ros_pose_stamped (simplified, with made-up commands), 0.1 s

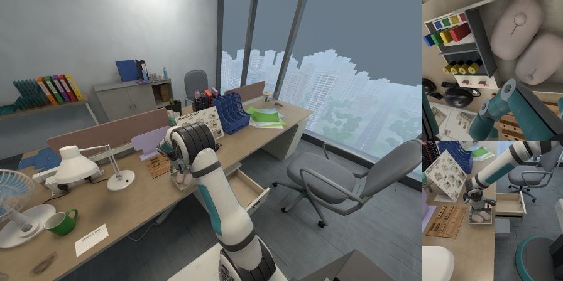R 651 -50 844, 6 -39 -92, 88 45 -13, 158, tips 0 -114 131, -20 7 93, 59 81 141, -59 81 141, -110 -35 132. Base. Camera 17 142 1550, 68 -42 -60, -52 -85 0
pose: {position: {x: 0.6510, y: -0.0497, z: 0.8445}, orientation: {x: 0.501, y: 0.842, z: -0.155, w: 0.127}}
gripper: {position: 0.1581}
thumb: {thumb_x: 0.0000, thumb_y: -0.1135, thumb_z: 0.1310}
index: {index_x: -0.0198, index_y: 0.0067, index_z: 0.0934}
middle: {middle_x: 0.0590, middle_y: 0.0813, middle_z: 0.1412}
ring: {ring_x: -0.0587, ring_y: 0.0810, ring_z: 0.1415}
little: {little_x: -0.1099, little_y: -0.0354, little_z: 0.1320}
base: {forward: 0.0000, left: 0.0000, turn_left: 0.000}

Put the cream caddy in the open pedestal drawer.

pose: {position: {x: 0.6504, y: -0.0492, z: 0.8347}, orientation: {x: 0.501, y: 0.842, z: -0.155, w: 0.127}}
thumb: {thumb_x: 0.0000, thumb_y: -0.1144, thumb_z: 0.1312}
index: {index_x: -0.0201, index_y: 0.0067, index_z: 0.0932}
middle: {middle_x: 0.0592, middle_y: 0.0804, middle_z: 0.1410}
ring: {ring_x: -0.0586, ring_y: 0.0810, ring_z: 0.1415}
little: {little_x: -0.1128, little_y: -0.0362, little_z: 0.1287}
base: {forward: 0.0002, left: -0.0001, turn_left: 0.000}
